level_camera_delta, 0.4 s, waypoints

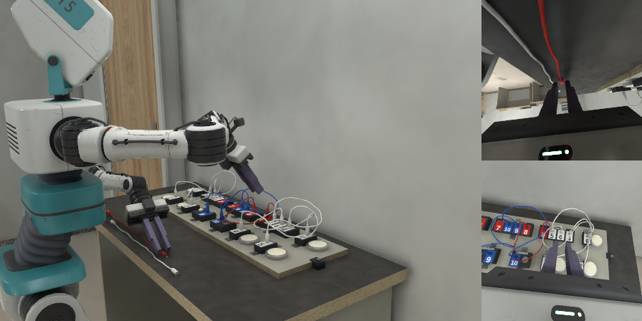R 36 374 1343, 48 82 31, 56 -2 -83, 18. L -247 529 1267, 43 57 -70, 84 1 53, 19. Base. Camera 554, -1 21 98, 100 3 0

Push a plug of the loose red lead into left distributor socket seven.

R500500500 L500509500500500500500 B500500500
